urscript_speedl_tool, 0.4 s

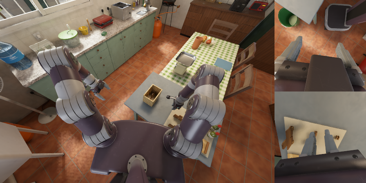R 334 798 324, 0 100 0, 24 0 97, 26. L -254 642 379, 39 92 -9, -24 0 -97, 94. Base. Camera 948, 0 85 53, 100 0 0

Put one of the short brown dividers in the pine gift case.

speedl(in_tool([-0.124, -0.066, 0.012, 0.00, -0.01, 0.68]), a=5) # right
rq_move(185) # right
speedl(in_tool([0.000, 0.000, 0.000, 0.00, 0.00, 0.00]), a=5) # left
rq_move(0) # left
set_base([0.000, 0.000, 0.000])
